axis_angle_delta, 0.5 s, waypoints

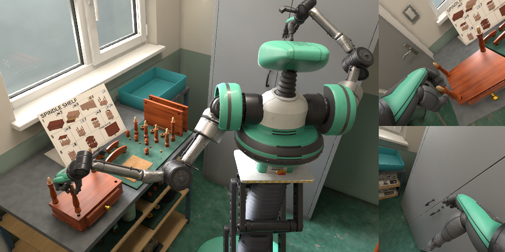R 556 -169 571, 0 0 -100, 100 0 0, 96, tips 15 -12 123, 21 106 124, 4 106 125, -13 107 122, -28 104 102. L -140 768 228, -1 0 -100, -53 -85 0, 16, tips 16 -35 122, 24 -68 124, 4 -64 123, -10 -40 66, -22 -39 60. Base. Camera -993 400 1112, 82 -5 -57, -4 -100 3

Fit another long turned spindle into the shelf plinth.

right position: 0.0 0.0 0.0; rotation: -0.94 -0.06 -0.33 0.3
left position: -0.2 0.0 -1.0; rotation: 0.57 -0.80 0.20 2.4; gripper: 0.2; thumb: 0.1 -0.7 -0.2; index: 0.0 0.5 -0.1; middle: 0.0 0.3 -0.1; ring: 0.0 0.0 0.0; little: 0.0 0.0 -0.1
base: 0.0 0.0 0.0
